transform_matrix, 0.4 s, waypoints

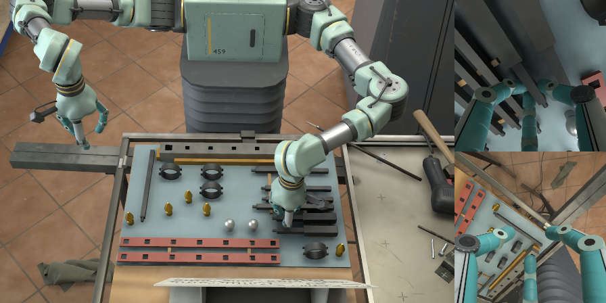R 484 -339 276, 0 0 -100, -99 -17 0, 46, tips 0 -31 147, 27 16 147, -26 15 147. L 543 147 48, 0 0 -100, 100 2 0, 13, tips 0 20 147, 13 -7 147, -7 -5 148. Base. Camera 1276 20 1186, -64 -2 -77, -4 100 0
right matrix: 0.165 -0.986 -0.002 0.484 -0.986 -0.165 0.003 -0.339 -0.004 0.001 -1.000 0.276; gripper: 0.046; thumb: 0.000 -0.031 0.147; index: 0.027 0.016 0.147; middle: -0.026 0.015 0.147
left matrix: -0.024 1.000 -0.004 0.543 1.000 0.024 0.000 0.147 0.000 -0.004 -1.000 0.048; gripper: 0.013; thumb: 0.000 0.020 0.147; index: 0.013 -0.007 0.147; middle: -0.007 -0.005 0.148
base: 0.000 0.000 0.000

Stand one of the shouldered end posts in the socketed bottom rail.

right matrix: 0.165 -0.986 -0.002 0.484 -0.986 -0.165 0.003 -0.339 -0.003 0.001 -1.000 0.276; gripper: 0.047; thumb: 0.000 -0.032 0.147; middle: -0.026 0.016 0.147
left matrix: -0.025 1.000 -0.005 0.543 1.000 0.025 -0.001 0.148 -0.001 -0.005 -1.000 0.054; gripper: 0.022; thumb: 0.000 -0.008 0.130; index: -0.020 0.012 0.121; middle: 0.022 0.013 0.121
